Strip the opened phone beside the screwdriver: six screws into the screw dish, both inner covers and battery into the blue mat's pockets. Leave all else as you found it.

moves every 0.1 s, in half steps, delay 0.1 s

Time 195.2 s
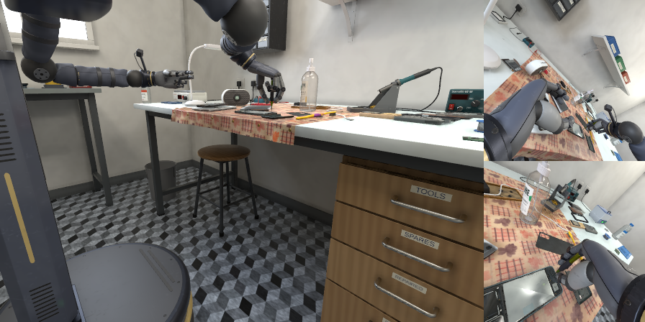C517 R524508471516598509598485491014t515533624i524562625m507561625r490540566l478540559e500467388 L441486519585500447447500415035t515478624i524428625m506428625r490460566l478461559e330483471

hold
hold
hold
R499522502501500503500t500499500i500501500m500501500
R497522505502500501500
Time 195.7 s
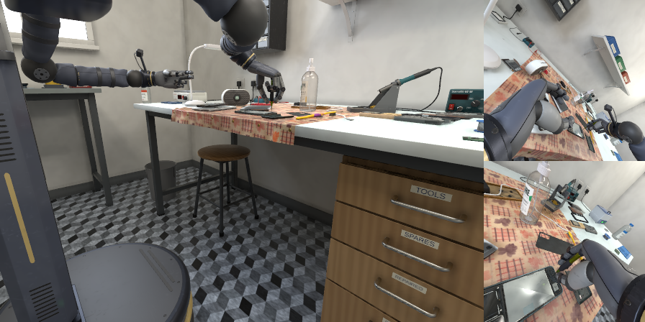C517 R524508471516598509598485491014t515533624i524562625m507561625r490540566l478540559e500467388 L441486519585500447447500415035t515478624i524428625m506428625r490460566l478461559e330483471

R498522503502500501500
hold
hold
hold
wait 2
Rt500504500i500495500m500495500
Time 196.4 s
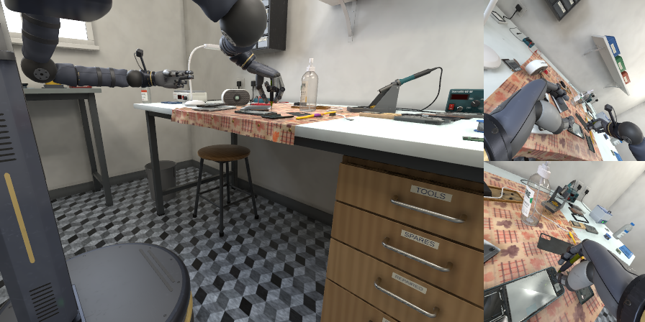C517 R524508472517598511598484491015t515532624i524563625m507562625r490540566l478540559e500467388 L441486519585500447447500415035t515478624i524428625m506428625r490460566l478461559e330483471

hold
Ri499495500m500495500
Rt500503500i499495500m499500500
Rt500501500i500495500
Ri500499500m500497499
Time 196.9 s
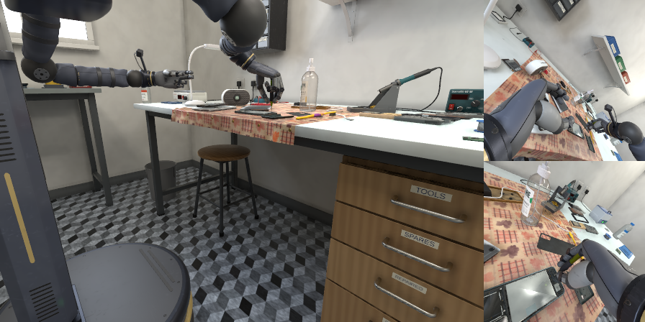C517 R524508472517598511598484491007t515535624i524557626m506559626r490540566l478540559e500467388 L441486519585500447447500415035t515478624i524428625m506428625r490460566l478461559e330483471

Rt500507498i499497498m500494498r500501498l501500499
Rt501512496i498495497m500492497r500500497l501500497
Rt501513495i498494497
Rt501513496i499493498m499492497r500500497
Rr500500497l500500498
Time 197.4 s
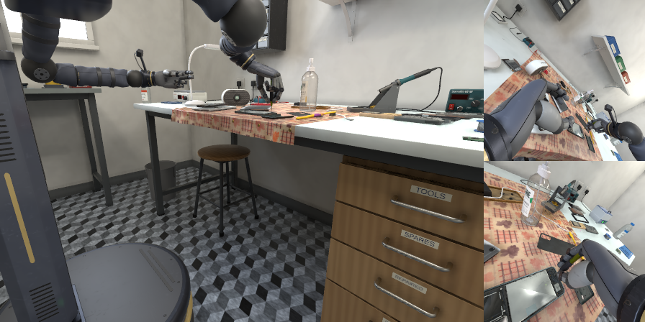C517 R524508472517598511598484491005t515537624i523556625m506557625r490540563l479540557e500467388 L441486519585500447447500415035t515478624i524428625m506428625r490460566l478461559e330483471

Rr500500497l500500498
Rr500500497l500501498
hold
Rr500501497l500501498
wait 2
R499510497r499501498l500501498
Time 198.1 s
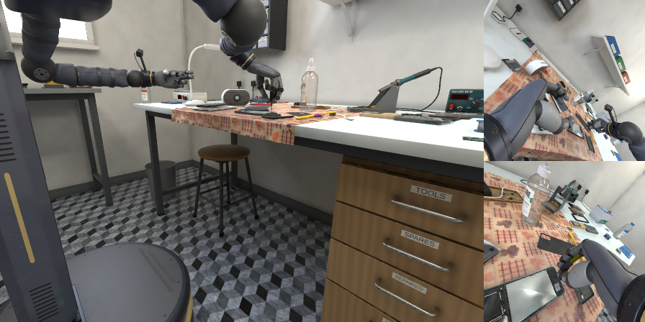C517 R524508472517598511598484491004t515537624i524555625m506556625r490541558l478541553e500467388 L441486519585500447447500415035t515478624i524428625m506428625r490460566l478461559e330483471

R499498497
R501496498t501513495i498492497m500492496r500501499
hold
Rt500509497i498495498m500494498r500502499
R500498500
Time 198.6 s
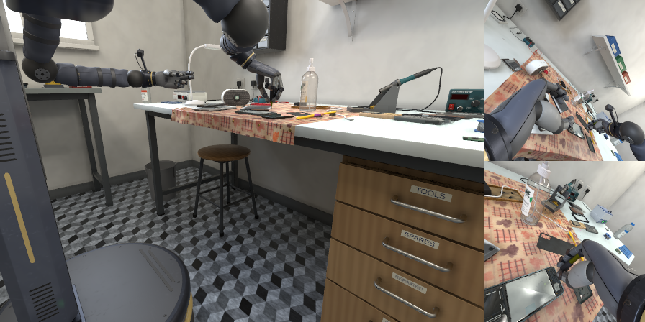C517 R524508471516598510599485491003t515537624i524555625m506556625r490542556l478542551e500467388 L442486520585500447447500415035t515478624i524428625m506428625r490460566l478461559e330483471

hold
hold
hold
hold
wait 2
R503498502
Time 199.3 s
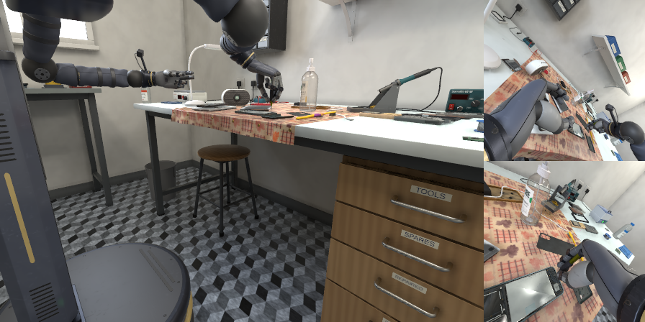C517 R524508472516598510599485491004t515537624i524556625m506555626r490543555l478542551e500467388 L442486520585500447447500415035t515478624i524428625m506428625r490460566l478461559e330483471

R505498503499500497500
R503498502
hold
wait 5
R499500497
R498502496
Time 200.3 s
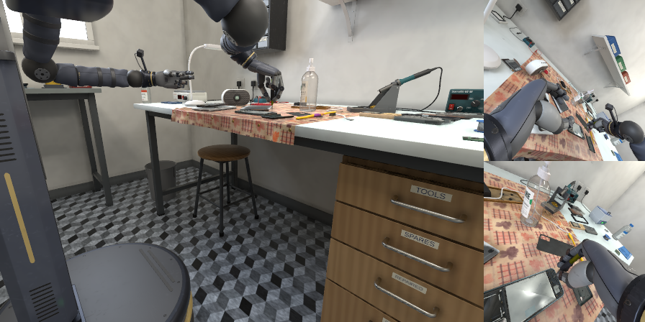C517 R525507472517598510598484491004t515537624i524556625m506555626r490543555l478542551e500466389 L442486520585500447447500415035t515478624i524428625m506428625r490460566l478461559e330483471

R498502496
R498502499
R500502500
hold
hold
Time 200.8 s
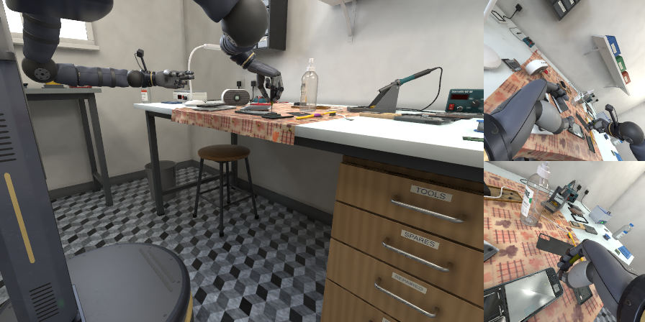C517 R524508471517598510598484491004t515537624i524556625m506555626r490543555l478542551e500467388 L442486520585500447447500415035t515478624i524428625m506428625r490460566l478461559e330483471

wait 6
R500502500
hold
R498502499
hold
hold
R500502500
hold
hold
Rt499512496i499494498m500493496
Rt500514495i499493498m500492496
R499502502
hold
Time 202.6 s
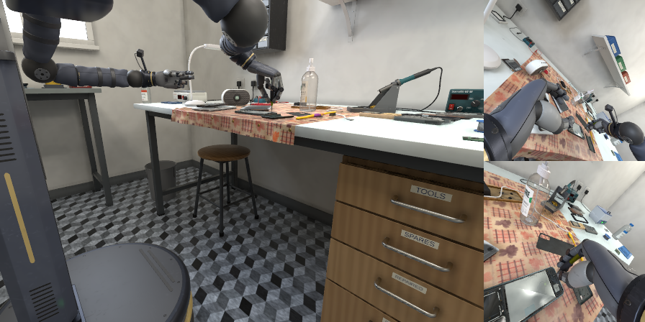C517 R524508471517598510598484491003t515537624i524555626m506555626r490543555l478542551e500467388 L442486520585500447447500415035t515478624i524428625m506428625r490460566l478461559e330483471

hold
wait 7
R503502499
hold
hold
R500502500
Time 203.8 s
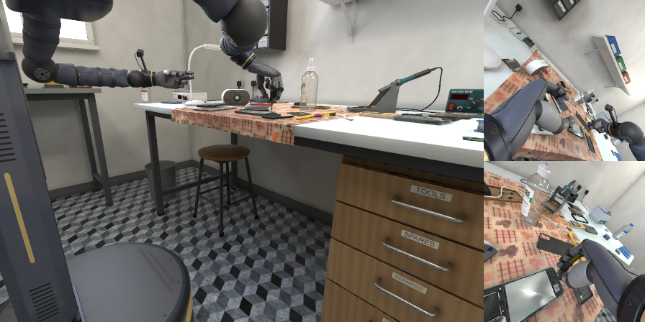C517 R524508472517598510598484491003t515537624i524555626m506555626r490543555l478542551e500467388 L442486520585500447447500415035t515478624i524428625m506428625r490460566l478461559e330483471

hold
hold
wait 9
R503502499
hold
hold
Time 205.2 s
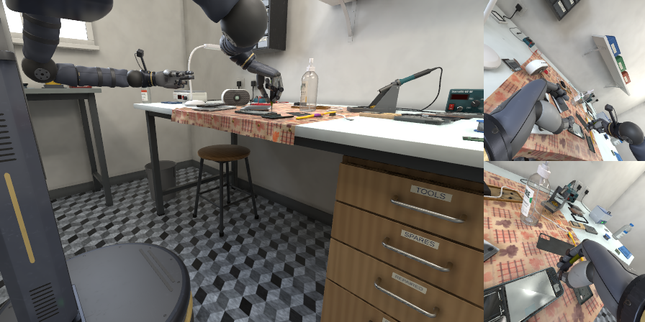C517 R524508472517598510598484491003t515537624i524555626m506555626r490543555l478542551e500467388 L442486520585500447447500415035t515478624i524428625m506428625r490460566l478461559e330483471

hold
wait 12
R503512499
R503520499
R501522498
hold
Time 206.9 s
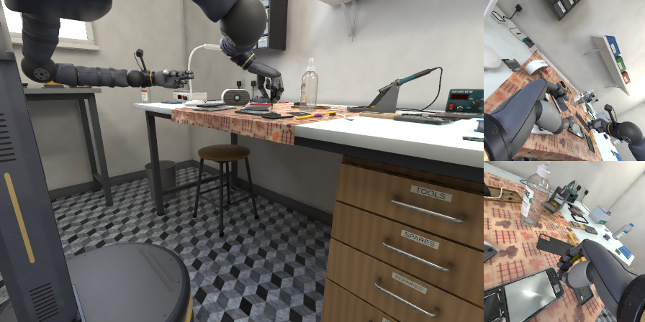C517 R524508472517598511598484491003t515537624i524555626m506555625r490543555l478542551e500467388 L441486519585500447447500415035t515478624i524428625m506428625r490460566l478461559e330483471

hold
hold
hold
hold
hold
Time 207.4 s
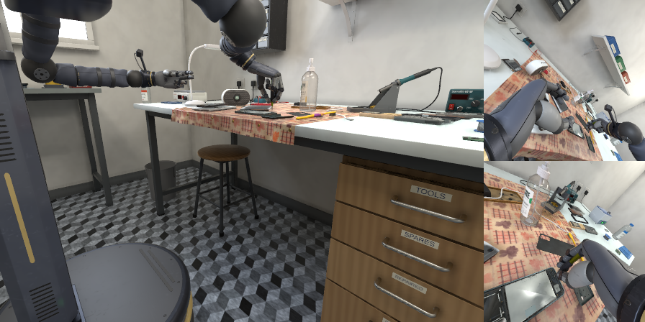C517 R524508472518598511598483491003t515537624i524555626m506555625r490543555l478542551e499467388 L441486519585500447447500415035t515478624i524428625m506428625r490460566l478461559e330483471

hold
R499510497
R499500497
R501500498t501513496i498493497
hold
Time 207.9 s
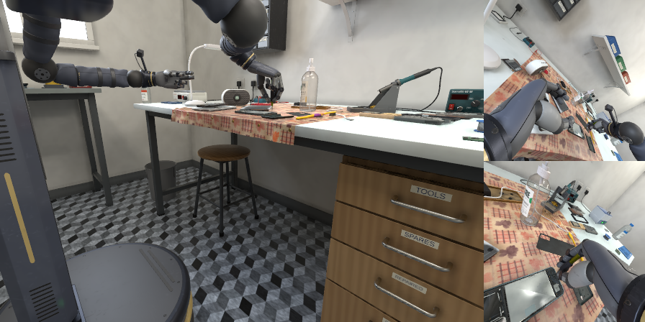C517 R524508472517598510598484491003t516537624i524555626m506555625r490543555l478542551e500467388 L442486520585500447447500415035t515478624i524428625m506428625r490460566l478461559e330483471

hold
Rt500511496i498494498m500494497
Rt499509497i498495498m500495498
hold
Rt499511496i498493497m500494497
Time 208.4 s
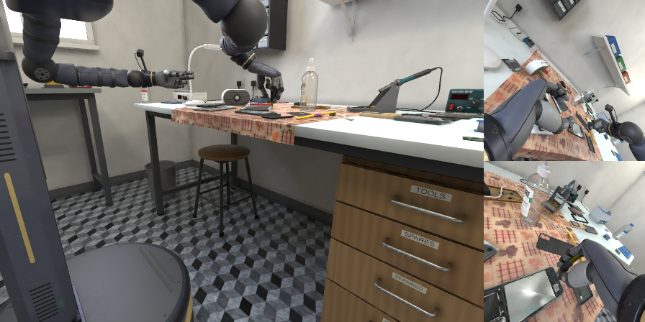C517 R524508471517598510598484491004t516537624i524556626m506555626r490543555l478542551e500467388 L442486520585500447447500415035t515478624i524428625m506428625r490460566l478461559e330483471

Rt499509497i499494498m500495497
hold
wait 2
R500500500
R500498500
hold
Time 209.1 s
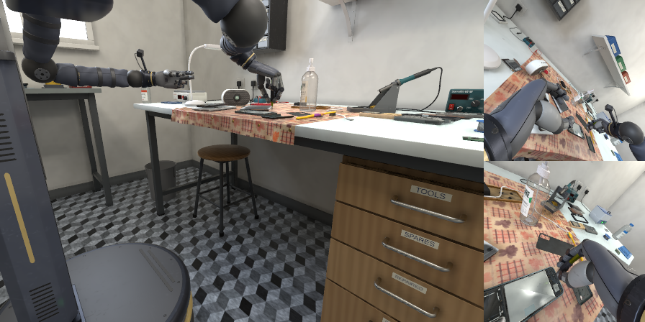C517 R524508471517598510598484491003t516537624i525556626m506555625r490543555l478542551e500467388 L442486520585500447447500415035t515478624i524428625m506428625r490460566l478461559e330483471

hold
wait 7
R499500502
R499502502
R500504500
hold
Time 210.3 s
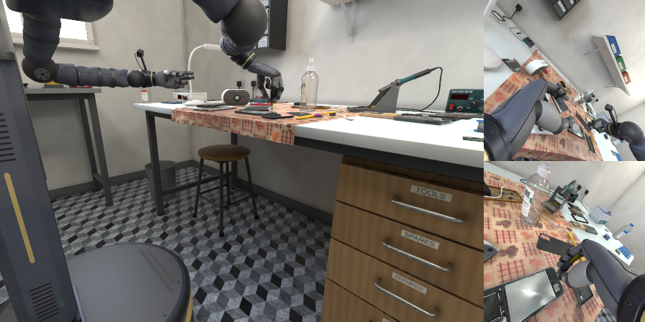C517 R524508472517598510598484491003t516537624i525556626m506555625r490543555l478542551e499467388 L442486520585500447447500415035t515478624i524428625m506428625r490460566l478461559e330483471

hold
Rt499510497
Rt499511496i498494498m500494497
Rt499512496
Rt499514495i498493497m499493496
hold
Rm499493497
hold
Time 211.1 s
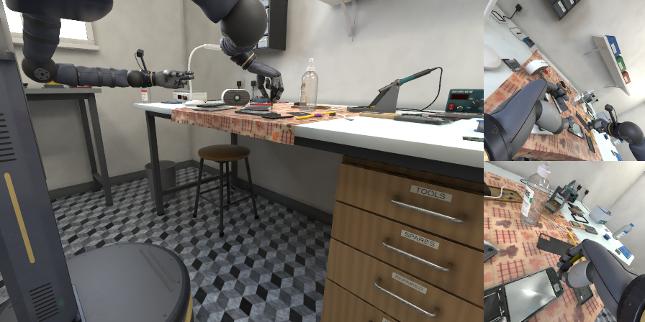C517 R524508472517598510598484491003t516537624i524556625m506555625r490543555l478542551e499467388 L442486520585500447447500415035t515478624i524428625m506428625r490460566l478461559e330483471

hold
hold
hold
R498504499
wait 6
R501504498
Re506494499
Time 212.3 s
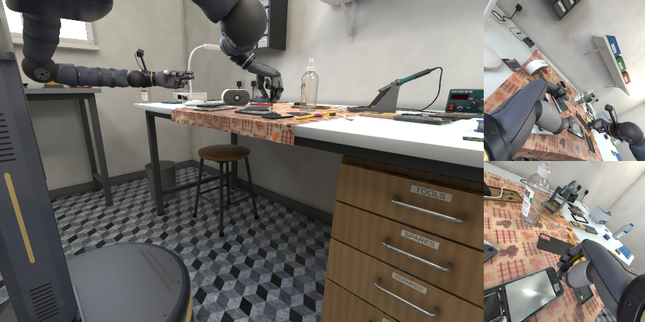C517 R524508472517598511598484491003t516538624i524556625m506555626r490543555l478542551e499467388 L442486520585500447447500415035t515478624i524428625m506428625r490460566l478461559e330483471

hold
R501502498
hold
hold
hold
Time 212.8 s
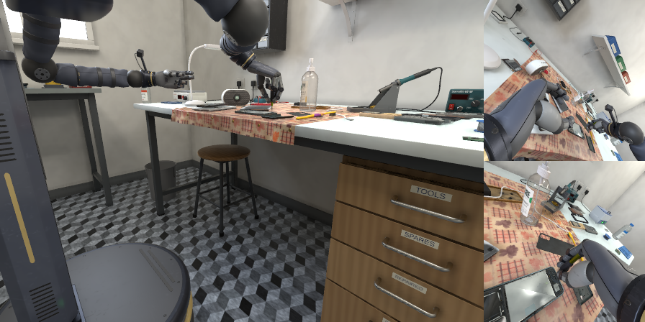C517 R524508471517598510598484491003t516538624i524556625m506555625r490543555l478542551e500466388 L442486520585500447447500415035t515478624i524428625m506428625r490460566l478461559e330483471

hold
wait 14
R501502503
hold
hold
R499502502
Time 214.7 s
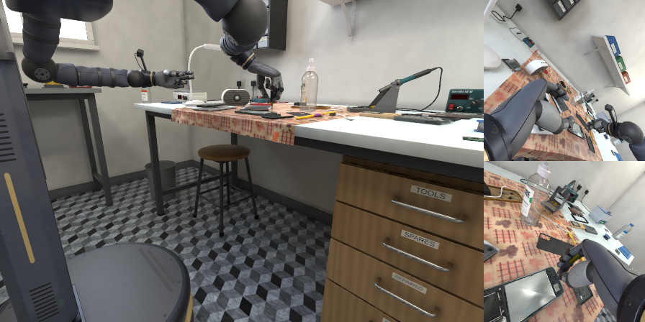C517 R524508472517598510598484491003t516538624i524555625m505555625r490543555l478542551e500466388 L442486520585500447447500415035t515478624i524428625m506428625r490460566l478461559e330483471

hold
hold
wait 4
R501502503
hold
hold
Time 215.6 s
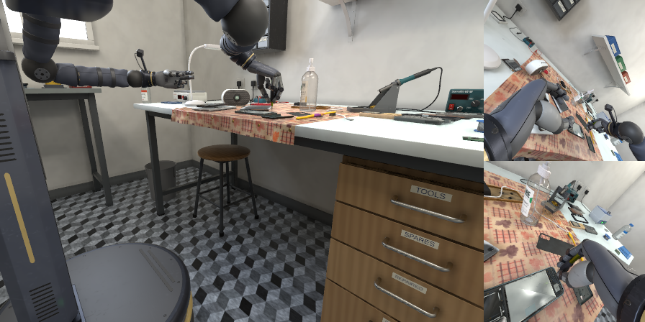C517 R524508472517598510598484491003t515538624i524555625m505555626r490543555l478542551e500466389 L442486520585500447447500415035t515478624i524428625m506428625r490460566l478461559e330483471

Rt498513495i498494498m500492496
hold
hold
hold
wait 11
R498502499
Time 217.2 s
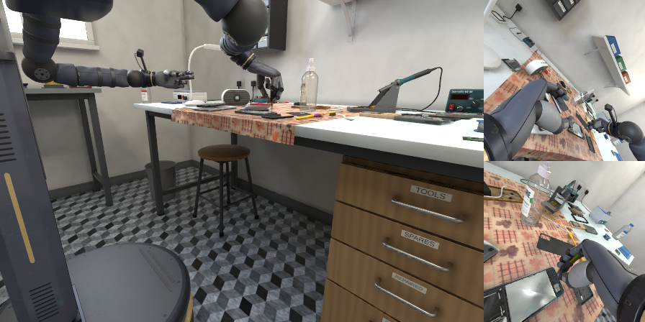C517 R524508472517598510598484491003t515538624i524556625m506555625r490543555l478542551e500466389 L442486520585500447447500415035t515478624i524428625m506428625r490460566l478461559e330483471

hold
hold
hold
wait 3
R500512500
R500520500
